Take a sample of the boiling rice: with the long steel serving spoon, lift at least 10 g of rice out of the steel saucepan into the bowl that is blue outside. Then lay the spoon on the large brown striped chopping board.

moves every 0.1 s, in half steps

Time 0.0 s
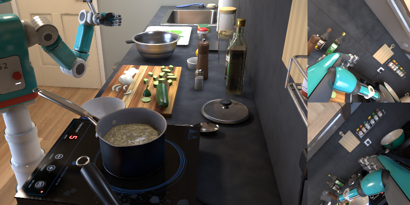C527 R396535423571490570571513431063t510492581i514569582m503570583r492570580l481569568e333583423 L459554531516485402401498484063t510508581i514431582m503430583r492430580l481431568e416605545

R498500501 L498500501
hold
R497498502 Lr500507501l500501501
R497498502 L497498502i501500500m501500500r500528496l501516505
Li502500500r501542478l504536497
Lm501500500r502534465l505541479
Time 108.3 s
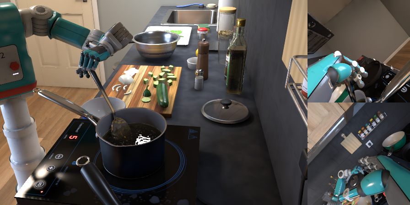C527 R396526423571489570571513431063t510492581i514569582m503570583r492570580l481569568e327570423 L454566426456578456525558578000t509449572i513477578m501487571r493471536l485472534e451568498

L504518500495500496500
L495530510484500482500
L496532512480498479500
L500532507481500481500
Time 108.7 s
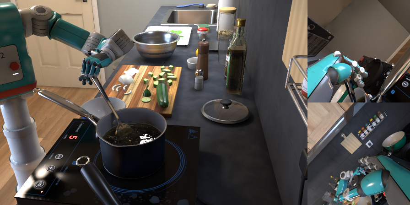C527 R396526423571490570571513431063t510492581i514569582m503570583r492570580l481569568e327570423 L454571426463578450530561573000t510449572i513477578m501487571r493471536l485472534e451572500

L507532500484500482500
L511530495485500483500
L513526494486500485500
L511524495487500487500
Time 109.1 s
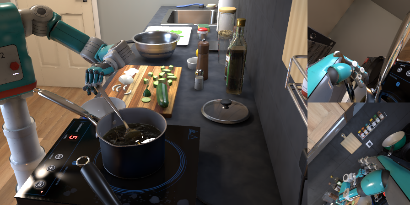C527 R396526423571489570571513431063t510492581i514569582m503570583r492570580l481569568e327570423 L457578425473576441538565566000t510449572i512477578m501487571r493471536l485472534e449575500

L510524496490500487500
L510524496490500487500
L508524498488500488500
L505522497489500490500
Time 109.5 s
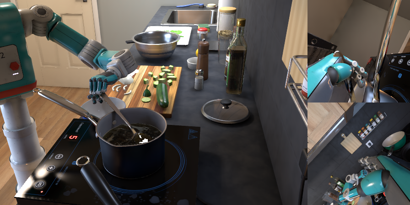C527 R396526423571490570571513431063t510492581i514569582m503570583r492570580l481569568e327570423 L460583423480573434544567560000t510449572i512477578m501487571r493471536l485472534e447577499

L502516499493500493500
L499508503494500494500
L498502504494500494500
L494500506494500494500
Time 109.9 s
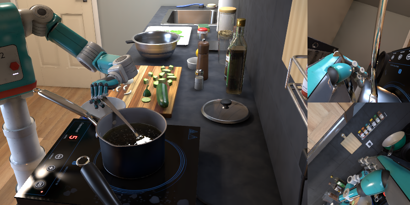C527 R396526423571489570571513431063t510492581i514569582m503570583r492570580l481569568e327570423 L461586423484570430548567556000t510449572i512477578m501487571r493471536l485472534e446579498

L492498510493500493500t505494496i496507495m500497503
L492498510493500493500
L491500508492500491500t506490492i495509494m500499501
L489500509491500489500t507486486i493511492m500501499
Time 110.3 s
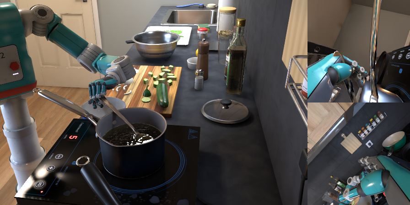C527 R396526423571490570571513431063t510492581i514569582m503570583r492570580l481569568e327570423 L459586424488567427552567553000t509450573i513476579m501486572r493471536l485472534e446581501

L490502511490500487500t507485486
L492504510490500487500i491514489
L492506510488500488500t508487488m500499500
L492506510487500487500i492512490
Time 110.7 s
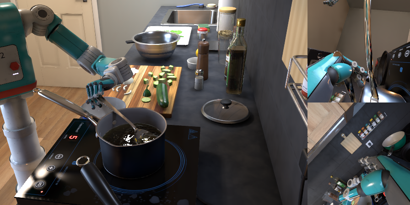C527 R396526423571490570571513431063t510492581i514569582m503570583r492570580l481569568e327570423 L458587425493562422557567548000t509449572i513476579m501487571r493471536l485472534e444584504

L491506508487500487500i493511491e497508507
L493504507490500487500m500499501
L493502507490500487500t507488489
L493496507491500489500i494510492
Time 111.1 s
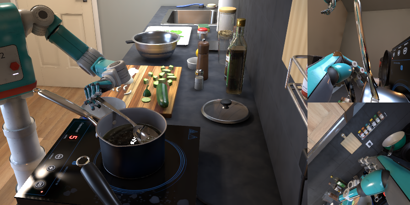C527 R396526423571490570571513431063t510492581i514569582m503570583r492570580l481569568e327570423 L457588426499556417564564542000t510449572i512477578m501487571r493471536l485472534e443586506

L491482508
L490470511
L485468514r500500501
L480470517497500499500
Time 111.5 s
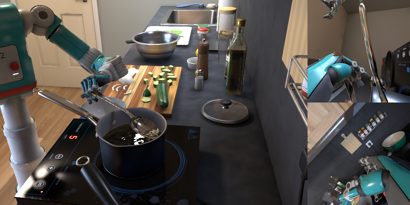C527 R396526423571489570571513431063t510492581i514569582m503570583r492570580l481569568e327570423 L455584428500554416565564541000t510449572i512477578m501487571r493471536l485472534e444586509

L477472516
L475474517
L479480515498500497500
L482488513497500495500
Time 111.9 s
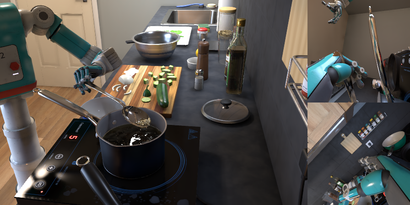C527 R396526423571490570571513431063t510492581i514569582m503570583r492570580l481569568e327570423 L451578431501553415565564540000t510449572i512477578m501487571r493471536l485472534e445586513

L486500511492500491500
L487510510486500485500
L486514508485500483500
L488514507486500485500
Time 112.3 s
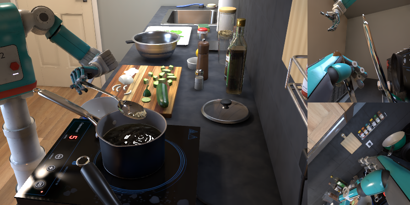C527 R396526423571490570571513431063t510492581i514569582m503570583r492570580l481569568e327570423 L448580433505546411571561536000t510449572i512477578m501487571r493471536l485472534e442589516

L494508506492500491500
L498502504
hold
hold
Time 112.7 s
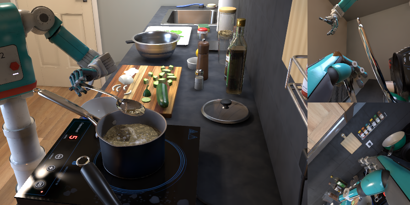C527 R396526423571490570571513431063t510492581i514569582m503570583r492570580l481569568e327570423 L448581433507543410573559534000t510449572i512478578m501487571r493471536l485472534e441590516

hold
hold
hold
hold
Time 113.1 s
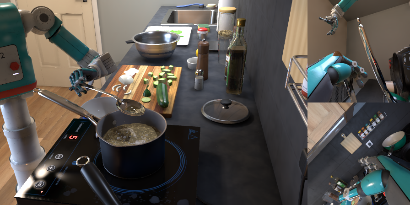C527 R396526423571490570571513431063t510492581i514569582m503570583r492570580l481569568e327570423 L448581433507543410573559534000t510448572i512478578m501487571r493471536l485472534e441590516

hold
hold
hold
hold
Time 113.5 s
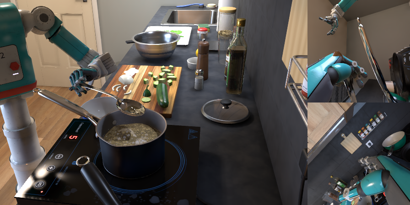C527 R396526423571490570571513431063t510492581i514569582m503570583r492570580l481569568e327570423 L448581433507543410573559534000t510448572i512478578m501487571r493471536l485472534e441590516

hold
hold
hold
Li495509493
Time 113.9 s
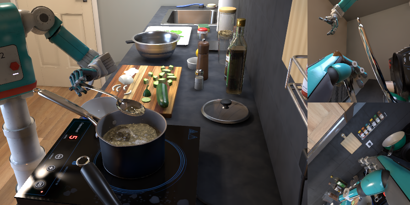C527 R396526423571490570571513431063t510492581i514569582m503570583r492570580l481569568e327570423 L448581433507543410573559534000t510448572i512478577m501487571r493471536l485472534e441590516

hold
hold
Li494510492
hold
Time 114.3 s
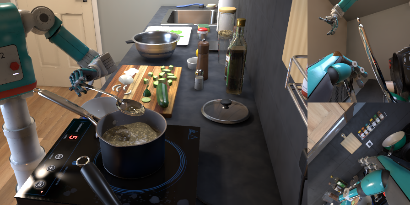C527 R396526423571490570571513431063t510492581i514569582m503570583r492570580l481569568e327570423 L448581433507543410573559534000t510449572i512477578m501487571r493471536l485472534e441590516

hold
hold
hold
hold
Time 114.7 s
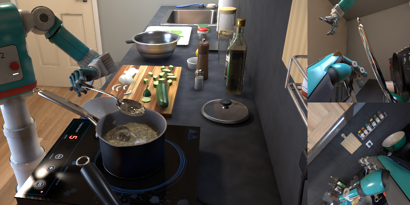C527 R396526423571490570571513431063t510492581i514569582m503570583r492570580l481569568e327570423 L448581433507543410573559534000t510449572i512477578m501487571r493471536l485472534e441590516

hold
hold
hold
hold
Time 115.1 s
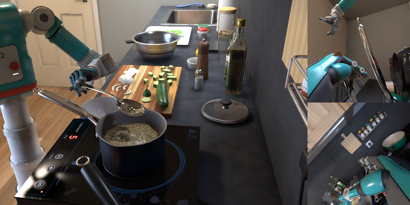C527 R396526423571490570571513431063t510492581i514569582m503570583r492570580l481569568e327570423 L448581433507543410573559534000t510449572i512477578m501487571r493471536l485472534e441590516

hold
hold
hold
hold
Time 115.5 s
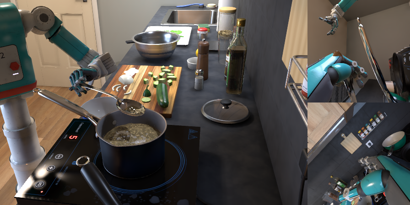C527 R396526423571490570571513431063t510492581i514569582m503570583r492570580l481569568e327570423 L448581433507543410573559534000t510449572i512478578m501487571r493471536l485472534e441590516

hold
hold
hold
hold
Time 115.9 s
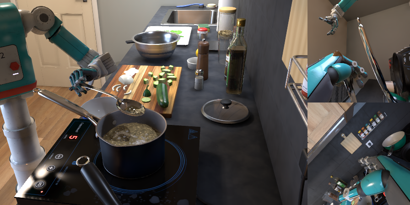C527 R396526423571490570571513431063t510492581i514569582m503570583r492570580l481569568e327570423 L448581433507543410573559534000t510449572i512478578m501487571r493471536l485472534e441590516

hold
hold
L496500509495502496500
L493502519490506492500
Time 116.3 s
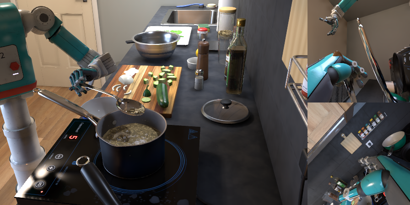C527 R396526423571490570571513431063t510492581i514569582m503570583r492570580l481569568e327570423 L448581433507542409574559533000t510449572i512478578m501487571r493471536l485472534e441591517

L489504535487508487500
L486504551487510487500
L483504571492512491500
L479502588495512496500e485498568
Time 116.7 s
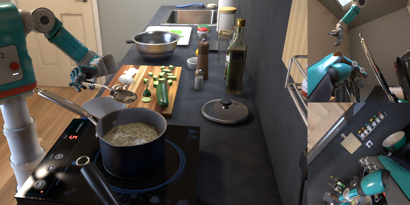C527 R396526423571489570571513431063t510492581i514569582m503570583r492570580l481569568e327570423 L445582444503534406580555522000t510448572i512478578m501487571r493471537l485472534e437593525

L475502597500512500500
L472502599503512501500
L469512599504510502500
L468522597504508502500
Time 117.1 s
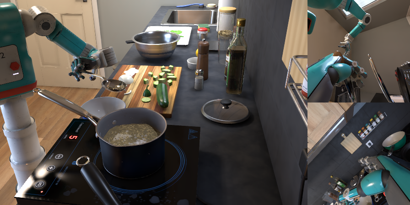C527 R396526423571490570571513431063t510492581i514569582m503570583r492570580l481569568e327570423 L439584465495535407582555516000t510448572i512478577m501487571r493471537l485472534e430591542

L467532595504508502500
L466538594504506502500e435488554
L465542592505506504500i495509493e436482549
L465542592505506504500e437480539
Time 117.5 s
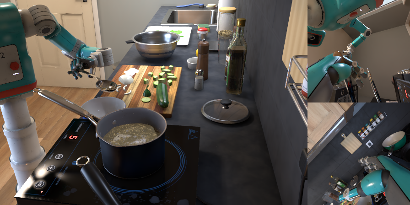C527 R396526423571490570571513431063t510492581i514569582m503570583r492570580l481569568e327570423 L432592485490538408581557514000t510448572i512478578m501487571r493471537l485472534e415589554

L466542591505506504500e440480532
L468536585506504506500i494510492
L470514570516502514500e458480519
L477488551526502524500e471478518
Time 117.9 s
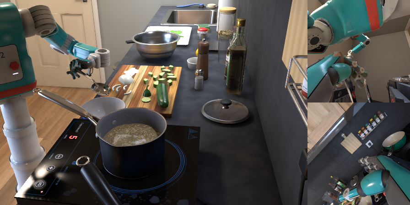C527 R396526423571490570571513431063t510492581i514569582m503570583r492570580l481569568e327570423 L425598503485543411578561516000t510448572i512477578m501487571r493471537l485472534e403584561

L489458523538500535500e492482514
L501434497548496544500e512488509
L510422475550494547500e538496500
L520422460551490549500e561500493
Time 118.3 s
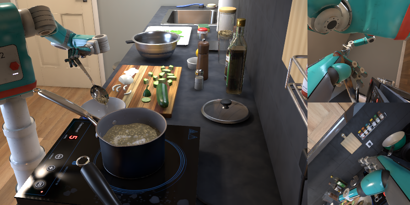C527 R396526423571489570571513431063t510492581i514569582m503570583r492570580l481569568e328570423 L425586504470563429557572540000t510448572i512477578m501487571r493471537l485472534e406581563

L529426445550486551500e585496486
L538432432548482552500e604472486
L545442424546478549500e611450482
L547452420544476546500e606442470
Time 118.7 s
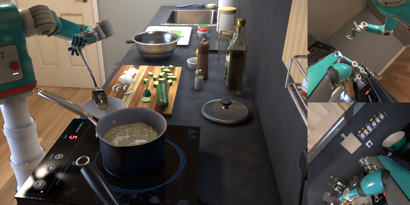C527 R396526423571490570571513431063t510492581i514569582m503570583r492570580l481569568e327570423 L433572490452572450524566571000t510448572i512477578m501487571r493471537l485472534e427575559

L546464425537474538500e587444466
L540474436532474530500
L525486457521482520500
L513494478511490510500
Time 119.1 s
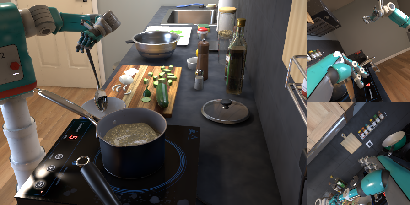C527 R396526423571490570571513431063t510492581i514569582m503570583r492570580l481569568e327570423 L441566476443571458497549587000t510448572i512478578m501487571r493471537l485472534e441564553

hold
L500498500
hold
L498500501500500500500
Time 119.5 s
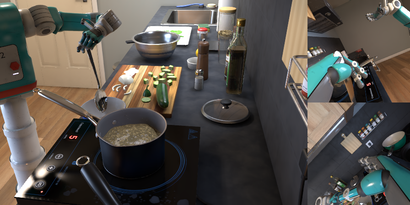C527 R396526423571490570571513431063t510492581i514569582m503570583r492570580l481569568e327570423 L442566475442570458495548588000t510448572i512478578m501487571r493471537l485472534e442563552

hold
hold
L497498502
hold
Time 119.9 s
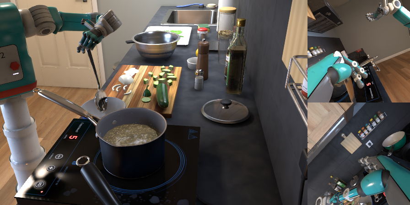C527 R396526423571490570571513431063t510492581i514569582m503570583r492570580l481569568e327570423 L442566475442570458495548588000t510448572i512478578m501487571r493471537l485472534e442563552

hold
hold
L497498502
L496498500
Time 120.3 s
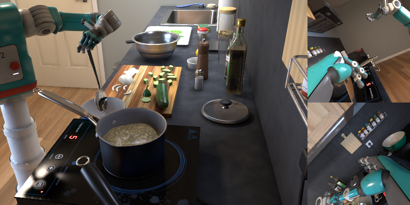C527 R396526423571490570571513431063t510492581i514569582m503570583r492570580l481569568e327570423 L442566475442570458495548588000t510448572i512478577m501487571r493471537l485472534e442563552

hold
L497498502
hold
hold
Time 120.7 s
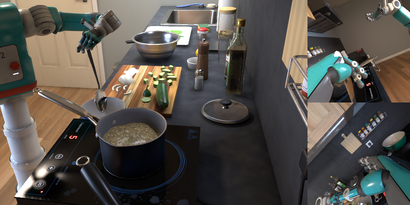C527 R396526423571490570571513431063t510492581i514569582m503570583r492570580l481569568e327570423 L442566475442570458495548588000t510448572i512478577m501487571r493471537l485472534e442563552

hold
Li495509493
hold
hold
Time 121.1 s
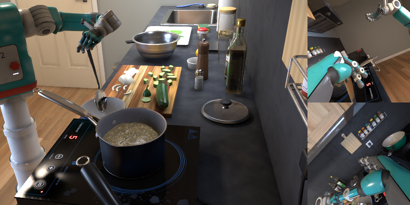C527 R396526423571490570571513431063t510492581i514569582m503570583r492570580l481569568e327570423 L442566475442570458495548588000t510449572i512477578m501487571r493471537l485472534e442563552

L490498511494504494500i494510492
L478500525485510483500
L466506549470518469500
L457512568457528456500
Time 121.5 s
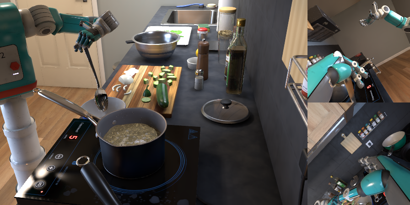C527 R396526423571490570571513431063t510492581i514569582m503570583r492570580l481569568e327570423 L438567480448572454507558581000t510449572i512477578m501487571r493471537l485472534e437570555

L458520565449530447500e433568513
L466528549446526442500e440558501
L480530513447520441500
L493528476450512441500
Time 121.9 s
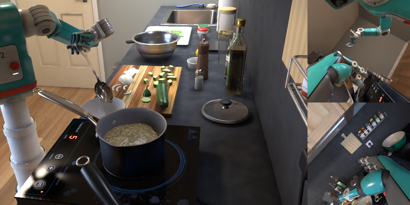C527 R396526424571490570571513431063t510492581i514569582m503570583r492570580l481569568e327570423 L432572489467568434548572550000t510448572i512477578m501487571r493471537l485472534e424584556

L506520445457504449500
L517510424464498461500
L524494408477496474500
L528480396489492486500
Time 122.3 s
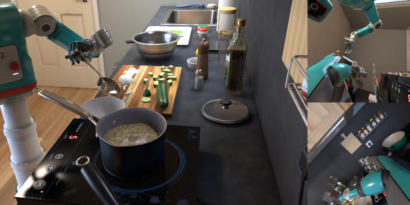C527 R396526423571490570571513431063t510492581i514569582m503570583r492570580l481569568e327570423 L435574473485555418569565531000t510448572i512477578m501487571r493471537l485472534e431589545

L529474393497490495500
L525472396502488503500
L518474402508490509500
L513476410515492512500
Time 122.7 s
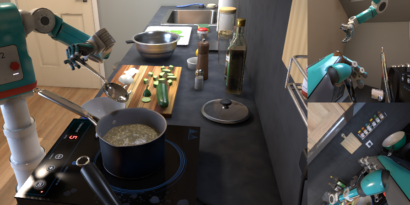C527 R396526423571490570571513431063t510492581i514569582m503570583r492570580l481569568e327570423 L441569450490556418566565537000t510448572i512478578m501487571r493471537l485472534e445583529

L511478418517492516500
L510480424517494516500
L507484442513496513500
L504488465508496509500
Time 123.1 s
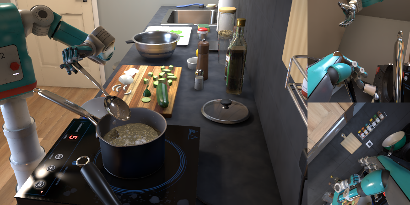C527 R396526423571489570571513431063t510492581i514569582m503570583r492570580l481569568e327570423 L443566433486565425558567547000t510448572i512478578m501487571r493471537l485472534e450579513

L502494485505498504500
hold
hold
L498498504
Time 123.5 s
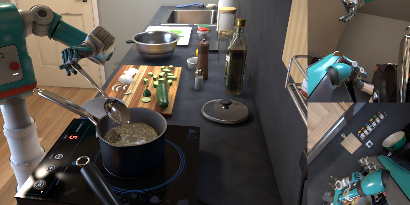C527 R396526423571490570571513431063t510492581i514569582m503570583r492570580l481569568e327570423 L444565431486566426556567549000t510448572i512478578m501487571r493471537l485472534e450578510

hold
hold
hold
hold
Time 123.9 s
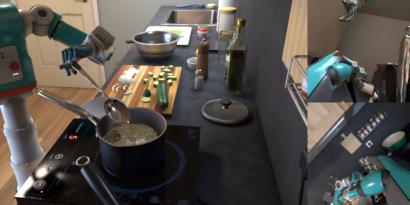C527 R396526423571490570571513431063t510492581i514569582m503570583r492570580l481569568e327570423 L444565431486566426556567549000t510448572i512478577m501487571r493471537l485472534e450578510

hold
hold
hold
hold
